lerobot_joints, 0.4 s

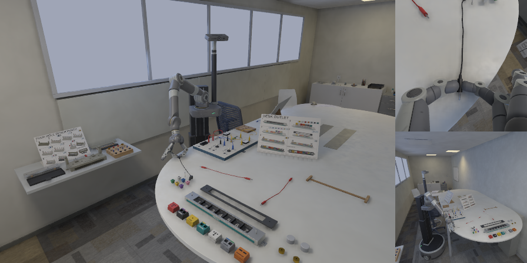R joints 53 54 28 93 4 10 32, 715 -314 10, 58 1 -81, 13 -99 8, 4, tips 0 -17 158, 30 114 166, 0 11 160, -30 115 164. Torso joints 974. Base. Camera 2302 -458 798, -92 17 -35, 19 98 -2
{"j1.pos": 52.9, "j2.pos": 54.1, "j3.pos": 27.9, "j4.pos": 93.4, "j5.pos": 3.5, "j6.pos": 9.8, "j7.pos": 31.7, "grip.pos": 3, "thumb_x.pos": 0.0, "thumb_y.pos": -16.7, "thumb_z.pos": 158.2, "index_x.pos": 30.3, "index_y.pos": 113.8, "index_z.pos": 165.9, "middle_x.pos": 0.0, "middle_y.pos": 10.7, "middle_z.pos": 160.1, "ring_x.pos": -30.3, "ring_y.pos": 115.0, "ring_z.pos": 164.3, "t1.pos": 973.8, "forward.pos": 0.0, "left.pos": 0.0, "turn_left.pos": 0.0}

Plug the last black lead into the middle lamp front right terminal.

{"j1.pos": 52.8, "j2.pos": 52.7, "j3.pos": 27.8, "j4.pos": 93.6, "j5.pos": 3.6, "j6.pos": 10.9, "j7.pos": 31.8, "grip.pos": 0, "thumb_x.pos": 0.0, "thumb_y.pos": -8.8, "thumb_z.pos": 154.0, "index_x.pos": 30.3, "index_y.pos": 102.4, "index_z.pos": 173.3, "middle_x.pos": 0.0, "middle_y.pos": -1.2, "middle_z.pos": 154.0, "ring_x.pos": -30.3, "ring_y.pos": 102.0, "ring_z.pos": 172.7, "t1.pos": 973.8, "forward.pos": 0.0, "left.pos": 0.0, "turn_left.pos": 0.0}
